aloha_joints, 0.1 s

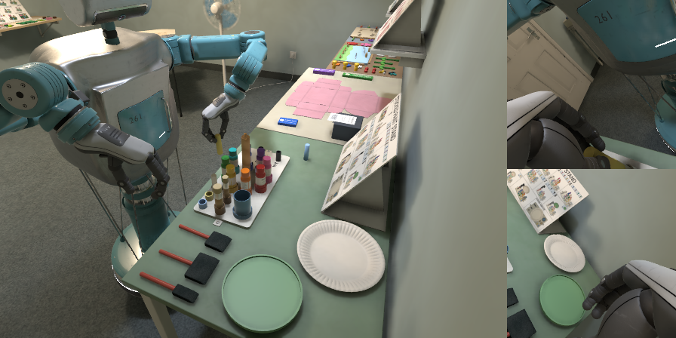R joints 119 77 -85 113 94 -74 16, 488 -332 1074, 0 0 -100, 92 39 0, 36, tips 15 21 124, 22 72 125, 4 72 125. L joints 104 31 -90 103 124 -70 -57, 402 38 965, 0 1 -100, 56 83 1, 8, tips 16 -35 124, 21 -56 125, 4 -60 125. Torso joints 239. Base. Camera 854 -592 1419, -37 71 -61, 89 45 -1
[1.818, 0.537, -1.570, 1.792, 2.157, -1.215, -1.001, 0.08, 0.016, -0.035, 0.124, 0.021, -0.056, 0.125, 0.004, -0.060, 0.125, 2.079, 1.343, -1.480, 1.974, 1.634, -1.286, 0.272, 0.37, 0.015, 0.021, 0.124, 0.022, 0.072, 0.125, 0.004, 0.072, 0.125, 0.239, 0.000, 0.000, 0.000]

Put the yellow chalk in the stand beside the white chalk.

[1.811, 0.360, -1.578, 1.665, 2.161, -1.219, -1.035, 0.00, 0.015, -0.046, 0.120, 0.021, -0.052, 0.123, 0.004, -0.053, 0.121, 2.083, 1.343, -1.477, 1.973, 1.638, -1.290, 0.272, 0.38, 0.015, 0.021, 0.124, 0.021, 0.072, 0.125, 0.004, 0.071, 0.125, 0.237, 0.000, 0.000, 0.000]
